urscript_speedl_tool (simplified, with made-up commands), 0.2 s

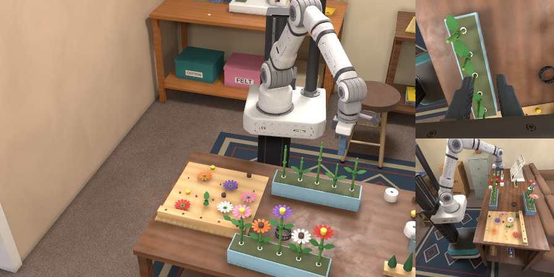R 420 1008 1334, 0 100 1, -44 1 -90, 28. Base. Camera 1279, -2 58 81, 100 3 0

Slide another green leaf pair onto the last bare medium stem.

speedl(in_tool([-0.191, 0.118, 0.090, 0.01, 0.01, 0.54]), a=5)
rq_move(190)
set_base([0.000, 0.000, 0.00])
